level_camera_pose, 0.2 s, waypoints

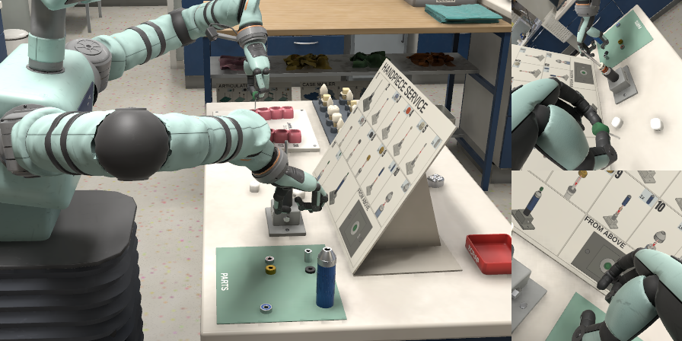R 76 572 1104, 1 98 22, 100 -2 5, 17, tips 13 18 90, 14 61 91, 6 36 63. L 2 457 1411, 0 100 0, -40 0 92, 4, tips 15 -27 90, 16 -48 92, 5 -38 54. Base. Camera 642, 0 40 91, 100 0 0
R519643526501598522600498505017t500500500i500500500m500500500 L500614603500600500460500592004t500500500i500500500m500500500 B500500500

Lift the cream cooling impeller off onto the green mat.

R515636543502597523600497506019t500499500i500501500m500500499 L500614603501600499459501591000t500497499i500504498m500501501
